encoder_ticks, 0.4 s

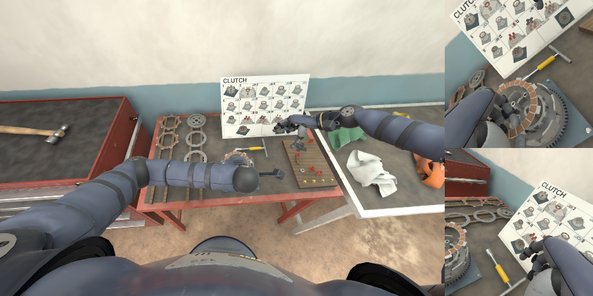R joints 81 58 -102 88 131 -35 -36, 555 -210 968, -14 34 -93, 72 68 14, 54, tips 15 0 124, 15 94 125, 6 44 74, -10 40 66, -21 39 60. L joints 48 11 -86 111 12 -106 95, 407 -38 897, 0 0 -100, -99 -15 0, 6, tips 18 -31 107, 18 -60 108, 6 -45 63, -10 -43 56, -22 -42 51. Torso joints 773. Base. Camera 122 5 1474, 58 5 -82, 8 -100 0
2967,2703,885,3052,3534,1651,1637,54,15,0,124,15,94,125,6,44,74,-10,40,66,-21,39,60,2590,2174,1067,3312,2180,841,3133,6,18,-31,107,18,-60,108,6,-45,63,-10,-43,56,-22,-42,51,773,0,0,2048

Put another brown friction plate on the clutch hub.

2967,2703,885,3052,3534,1651,1637,54,15,0,124,15,94,125,6,43,74,-10,40,66,-21,39,60,2585,2154,1062,3289,2172,847,3137,0,19,-40,102,20,-49,101,6,-45,63,-11,-43,55,-21,-41,51,773,0,0,2048
